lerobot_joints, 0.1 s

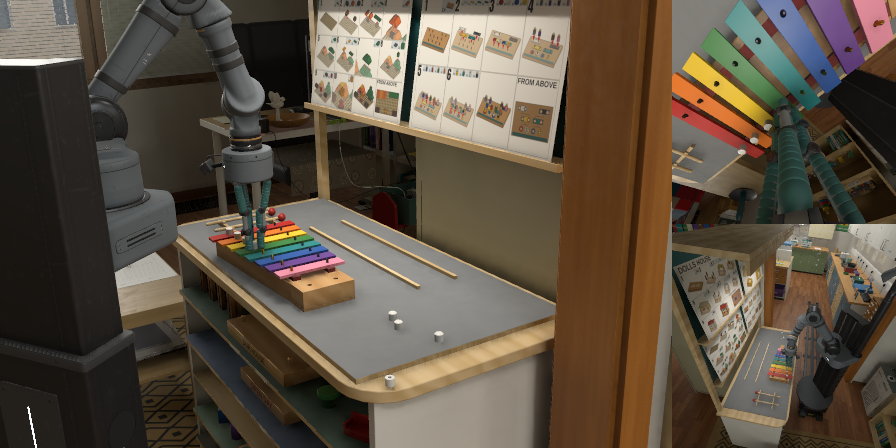R joints -44 81 32 130 -6 21 -7, 401 -65 80, -1 0 -100, -57 -82 0, 13. Torso joints 765. Base. Camera -839 -883 586, 85 43 -31, 44 -90 -4
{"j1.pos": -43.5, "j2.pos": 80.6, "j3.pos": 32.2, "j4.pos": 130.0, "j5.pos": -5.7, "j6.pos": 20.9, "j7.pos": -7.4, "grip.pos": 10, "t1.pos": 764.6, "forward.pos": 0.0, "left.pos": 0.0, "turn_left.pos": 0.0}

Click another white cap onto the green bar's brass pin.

{"j1.pos": -43.7, "j2.pos": 80.9, "j3.pos": 32.0, "j4.pos": 130.2, "j5.pos": -5.1, "j6.pos": 20.5, "j7.pos": -7.7, "grip.pos": 18, "t1.pos": 764.9, "forward.pos": 0.0, "left.pos": 0.0, "turn_left.pos": 0.0}
